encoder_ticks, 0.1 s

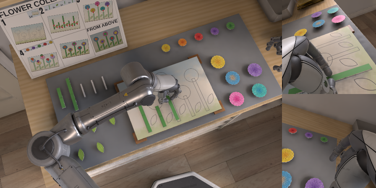R joints 62 99 -53 107 -83 53 -142, 568 -369 159, 2 28 -96, 100 -9 0, 40, tips 13 12 129, 16 89 130, 7 47 80, -11 44 72. L joints 74 51 -63 114 104 -58 1, 536 14 51, -28 -5 -96, -21 98 1, 0, tips 18 -39 122, 19 -61 125, 7 -47 75, -11 -44 67. Torso joints 571. Base. Camera 250 194 1089, 31 -7 -95, -24 -97 0
2750,3179,1440,3265,1103,2649,432,40,13,12,129,16,89,130,7,47,80,-11,44,72,2893,2626,1327,3346,3237,1391,2062,0,18,-39,122,19,-61,125,7,-47,75,-11,-44,67,571,0,0,2048

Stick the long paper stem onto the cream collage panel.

2750,3179,1440,3265,1102,2648,433,40,13,12,129,16,89,130,7,47,81,-11,44,72,2881,2614,1314,3354,3208,1410,2076,0,18,-42,121,20,-58,123,7,-48,74,-11,-44,66,572,0,0,2048
